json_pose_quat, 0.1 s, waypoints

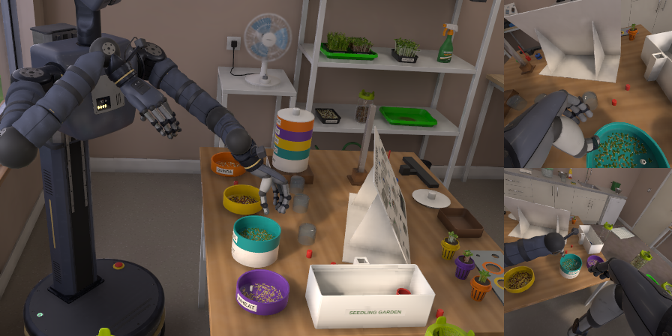R 440 -113 357, 0 34 -94, 100 0 0, 96, tips 15 -12 123, 21 106 124, 4 106 125, -13 107 122, -28 104 102. L 706 76 117, 28 -26 -92, -51 -85 9, 34, tips 15 -22 124, 21 -71 125, 4 -71 125, -12 -71 121, -28 -73 110. Base. Camera 1332 -1065 885, -47 76 -44, 82 56 8
{"right": {"position": [0.440, -0.113, 0.357], "rotation": [0.123, -0.697, -0.696, -0.124], "gripper": 0.096, "thumb": [0.015, -0.012, 0.123], "index": [0.021, 0.106, 0.124], "middle": [0.004, 0.106, 0.125], "ring": [-0.013, 0.107, 0.122], "little": [-0.028, 0.104, 0.102]}, "left": {"position": [0.706, 0.076, 0.117], "rotation": [0.092, 0.948, -0.253, 0.172], "gripper": 0.034, "thumb": [0.015, -0.022, 0.124], "index": [0.021, -0.071, 0.125], "middle": [0.004, -0.071, 0.125], "ring": [-0.012, -0.071, 0.121], "little": [-0.028, -0.073, 0.110]}, "base": [0.000, 0.000, 0.000]}

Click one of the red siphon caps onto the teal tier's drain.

{"right": {"position": [0.440, -0.111, 0.357], "rotation": [0.123, -0.696, -0.696, -0.127]}, "left": {"position": [0.700, 0.081, 0.118], "rotation": [0.095, 0.944, -0.268, 0.169], "gripper": 0.033, "index": [0.021, -0.071, 0.126], "middle": [0.004, -0.070, 0.125]}}
